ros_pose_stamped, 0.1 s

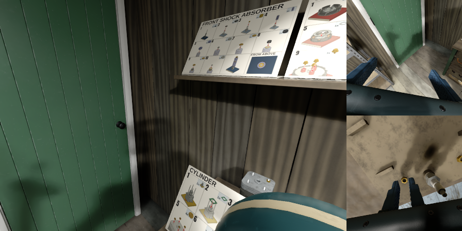R -366 -516 41, 0 0 -100, -32 -95 0, 20. L 418 265 499, 68 -51 -53, -73 -55 -41, 110. Base. Head -50 17. Camera 89 -71 692, 62 -73 -29, -76 -64 0
right_pose: {position: {x: -0.3662, y: -0.5160, z: 0.0406}, orientation: {x: 0.987, y: -0.162, z: 0.003, w: 0.001}}
right_gripper: {position: 0.0201}
left_pose: {position: {x: 0.4182, y: 0.2651, z: 0.4985}, orientation: {x: 0.734, y: -0.474, z: 0.486, w: 0.032}}
left_gripper: {position: 0.1100}
base: {forward: 0.0000, left: 0.0000, turn_left: 0.000}
head: {pan: -0.871, tilt: 0.295}

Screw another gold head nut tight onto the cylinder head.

right_pose: {position: {x: -0.3655, y: -0.5161, z: 0.0282}, orientation: {x: 0.987, y: -0.162, z: 0.003, w: 0.001}}
left_pose: {position: {x: 0.4180, y: 0.2652, z: 0.4987}, orientation: {x: 0.734, y: -0.474, z: 0.486, w: 0.032}}
